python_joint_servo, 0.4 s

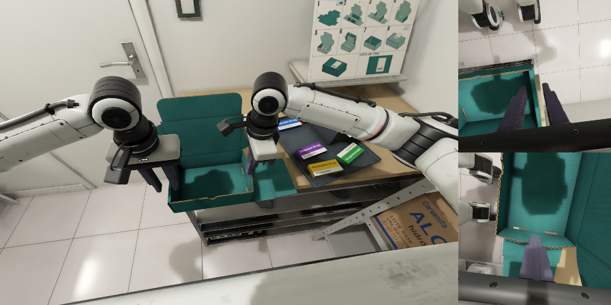R joints 67 33 -71 110 74 -99 161, 412 -113 908, 0 4 -100, 100 1 1, 0. L joints 73 36 -74 118 80 -101 79, 377 123 936, 0 0 -100, -1 100 0, 32. Torso joints 390. Base. Head -8 52. Camera 143 -10 1351, 61 -9 -79, -14 -99 0
right.servo_j([1.161, 0.582, -1.239, 1.917, 1.287, -1.735, 2.811])
right.gripper.move(0.000)
left.servo_j([1.266, 0.628, -1.296, 2.057, 1.390, -1.769, 1.384])
left.gripper.move(0.032)
torso.move(0.390)
base.move(0.000, 0.000, 0.000)
head.move(-0.140, 0.909)

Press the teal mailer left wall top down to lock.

right.servo_j([1.153, 0.583, -1.244, 1.913, 1.283, -1.726, 2.806])
left.servo_j([1.277, 0.604, -1.290, 1.978, 1.389, -1.767, 1.329])
left.gripper.move(0.003)
head.move(-0.142, 0.908)
